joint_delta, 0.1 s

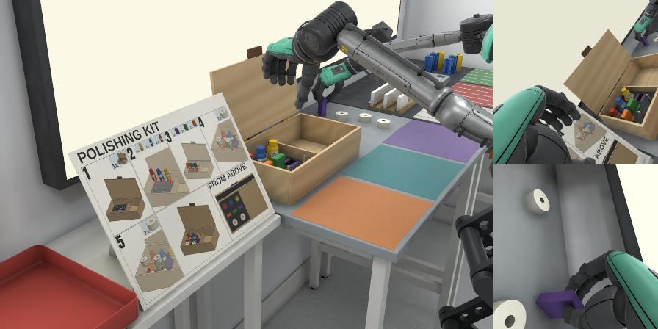R joints 49 85 -59 65 127 -29 -77, 518 -659 857, 28 -34 -90, 89 43 11, 11, tips 16 34 124, 24 60 125, 7 60 126, -10 40 62, -21 39 56. L joints 99 64 -70 97 122 -59 -32, 538 168 1140, 17 -32 -93, -42 83 -36, 51, tips 15 -14 125, 21 -80 125, 4 -80 125, -12 -81 122, -28 -83 110. Torso joints 235. Base. Camera 442 1135 1439, 17 -89 -42, -98 -19 0

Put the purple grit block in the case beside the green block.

R500500500500500500500489t501515495i499494498m499491496r500500497l500500499 L500500500500500500500501t500500500i500500500m500500500r500500500l500500500 B500500500
